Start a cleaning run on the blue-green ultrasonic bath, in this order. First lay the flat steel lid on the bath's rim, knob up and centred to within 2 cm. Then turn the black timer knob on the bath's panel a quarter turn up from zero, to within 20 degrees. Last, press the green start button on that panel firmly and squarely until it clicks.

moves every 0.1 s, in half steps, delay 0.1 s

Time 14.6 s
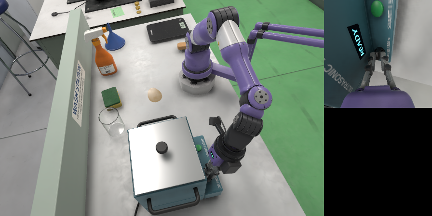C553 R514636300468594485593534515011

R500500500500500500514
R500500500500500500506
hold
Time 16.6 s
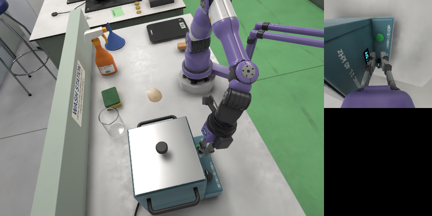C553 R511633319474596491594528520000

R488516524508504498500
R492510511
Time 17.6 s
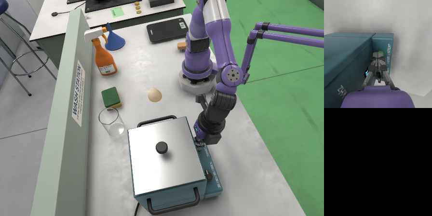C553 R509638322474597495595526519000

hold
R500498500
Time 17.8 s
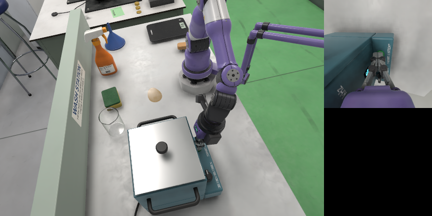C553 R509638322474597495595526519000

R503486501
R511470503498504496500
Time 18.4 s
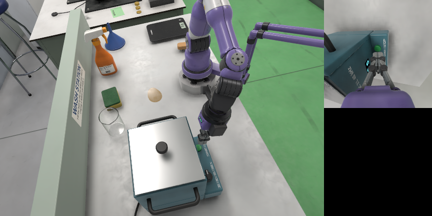C553 R515626324479597491596522515000

R567436528492496489540
R562448528492492489540
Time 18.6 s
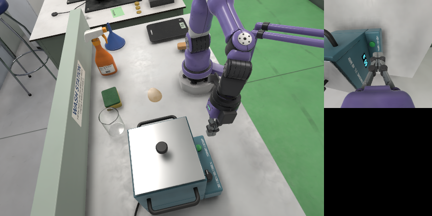C553 R524617327484598486597518515012

R551458525494490492540
R539470518496492493540
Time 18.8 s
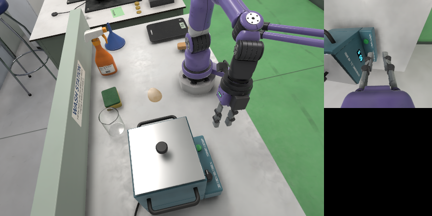C553 R529613330487598483597516517048

R524482512497494495529
R512492505
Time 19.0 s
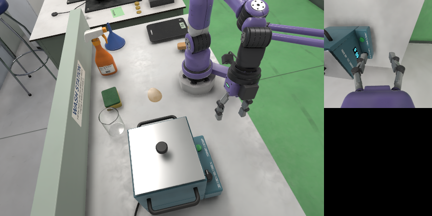C553 R533610332490598481597514520080

hold
hold
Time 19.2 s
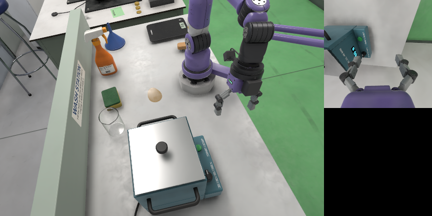C553 R533610332490598481597514521082

hold
hold
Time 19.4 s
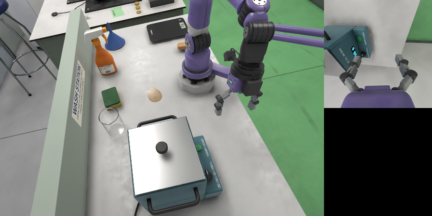C553 R533610332490598481597514521082

hold
hold
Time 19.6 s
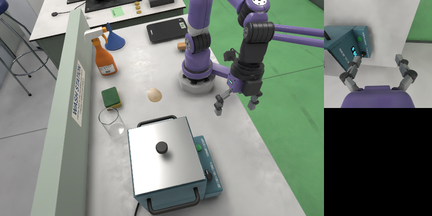C553 R533610332490598481597514521082

hold
hold
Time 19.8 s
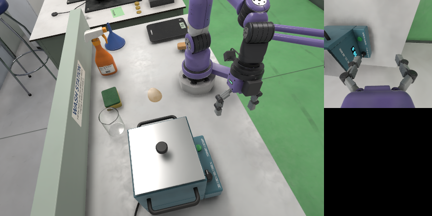C553 R533610332490598481597514521082

hold
hold
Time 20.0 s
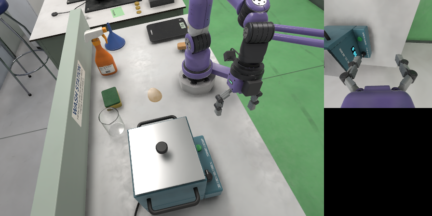C553 R533610332490598481597514521082

hold
hold
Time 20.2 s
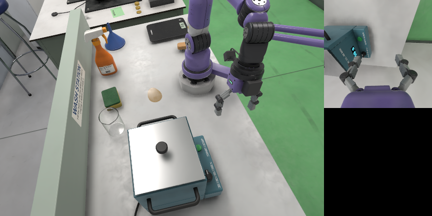C553 R533610332490598481597514521082

hold
hold
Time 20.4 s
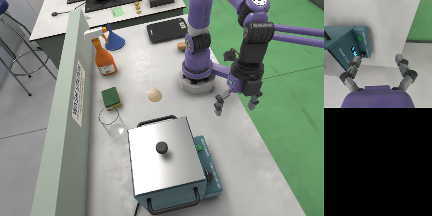C553 R533610332490598481597514521082

hold
hold
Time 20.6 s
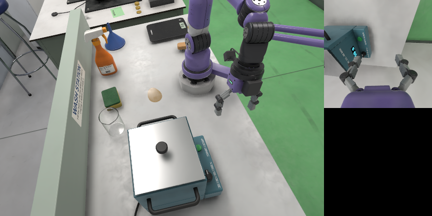C553 R533610332490598481597514521082

done
